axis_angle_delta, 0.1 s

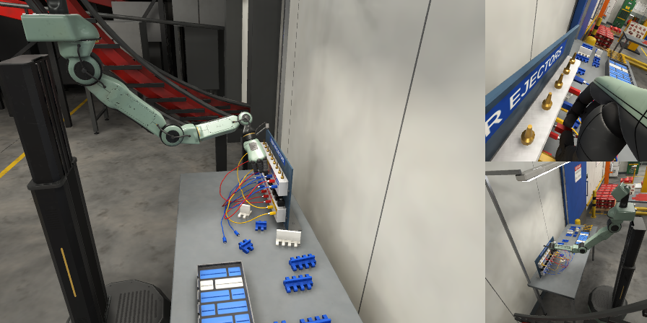R 774 -34 194, 28 1 -96, -8 -100 -3, 0, tips 21 43 129, 24 67 132, 8 54 76, -13 51 68. Base. Camera 388 -1327 885, 19 88 -43, 98 -21 1

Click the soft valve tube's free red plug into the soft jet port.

position: 1.4 0.1 0.0; rotation: 0.09 -0.76 0.64 0.4; thumb: 0.6 2.4 -1.5; index: 0.6 -2.5 -1.9; middle: 0.0 0.0 0.0; ring: 0.0 0.0 0.0
base: 0.0 0.0 0.0
